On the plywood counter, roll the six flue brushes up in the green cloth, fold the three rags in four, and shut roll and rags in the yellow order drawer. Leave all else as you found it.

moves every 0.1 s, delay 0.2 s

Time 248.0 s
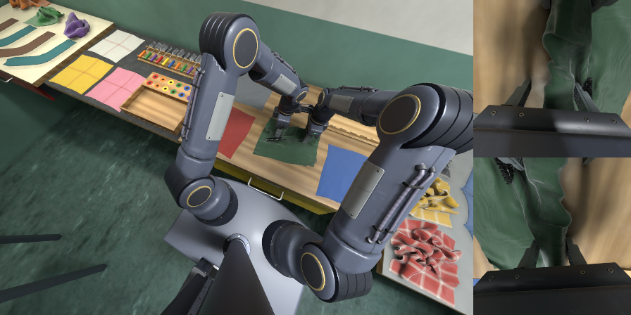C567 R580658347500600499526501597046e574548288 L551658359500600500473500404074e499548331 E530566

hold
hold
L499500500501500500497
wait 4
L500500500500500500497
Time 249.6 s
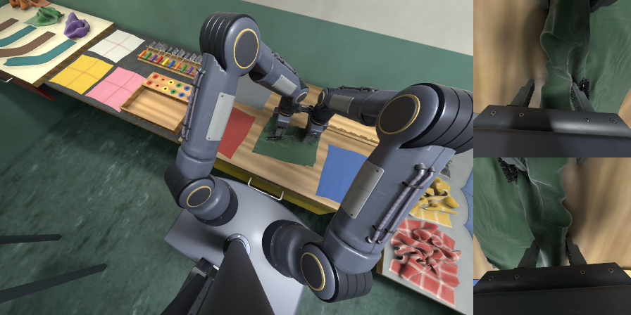C567 R580658348500600499527501596046e574548288 L551658358500600500473500404060e500548331 E530566

hold
L499499500501500500497
hold
L500500500501500500497
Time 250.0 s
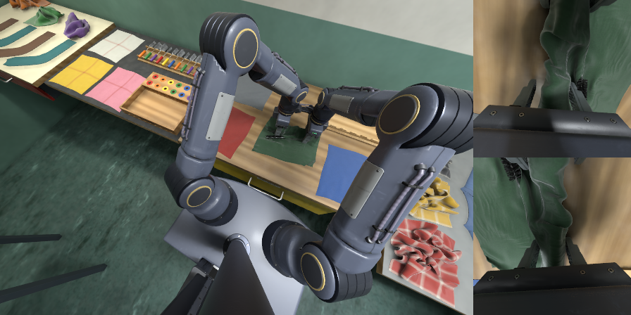C567 R580658348500600499527501596046e574548288 L551658358500600500473500404054e499547331 E530566

hold
L500500500500500500497
hold
L500499500500500500497
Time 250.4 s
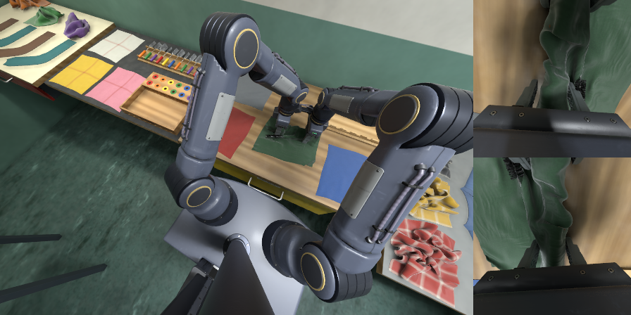C567 R580658348500600500527500596046e574548288 L551658359500600500473500404049e500547331 E530566

hold
L500500499501500500497
hold
R499501499501500500507 L500500499500500500497
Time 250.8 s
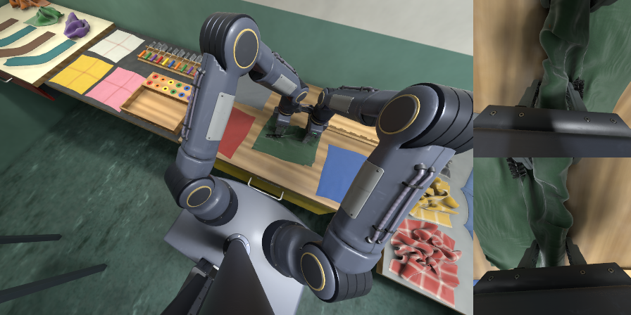C567 R580658348500600500527501596046e574548288 L551658359499600500473500404043e500548331 E530566

hold
L499499500500500500497
hold
R500501499 L500500500500500500497
